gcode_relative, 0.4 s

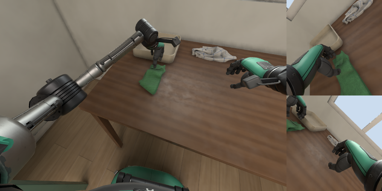R 523 -241 935, 34 6 -94, 92 17 34, 40, tips 15 20 124, 21 74 126, 4 74 125, -13 75 121, -28 77 109. L 647 60 884, 1 1 -100, -98 21 -1, 51, tips 15 -14 125, 21 -80 126, 4 -80 125, -12 -81 121, -28 -82 109. Base. Head 12 45. Camera 140 17 1268, 58 15 -80, 20 -98 -3

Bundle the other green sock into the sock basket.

T1 G91 G1 X0.0 Y0.0 Z0.0 A0.0 B0.0 C0.0 S40.1
T2 G91 G1 X-48.6 Y8.0 Z-3.4 A-0.1 B0.1 C-2.2 S51.0
